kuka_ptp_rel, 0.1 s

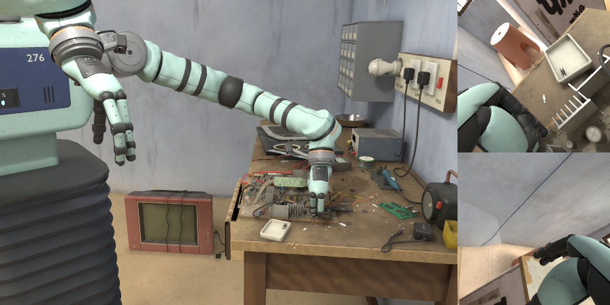R joints 122 36 -93 101 -129 87 -111, 504 31 288, 0 0 -100, 100 0 0, 81, tips 13 -10 103, 18 89 104, 3 90 105. L joints 19 70 -15 72 118 -73 -40, 450 515 21, -9 10 -99, -70 70 13, 0, tips 17 -37 67, 15 -38 104, 5 -37 62. Torso joints 226. Camera 972 -134 422, -76 58 -30, 61 79 -1

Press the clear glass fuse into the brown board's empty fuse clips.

L: PTP_REL {A1 -0.34, A2 -0.27, A3 0.45, A4 -0.20, A5 0.27, A6 0.26, A7 -0.75}
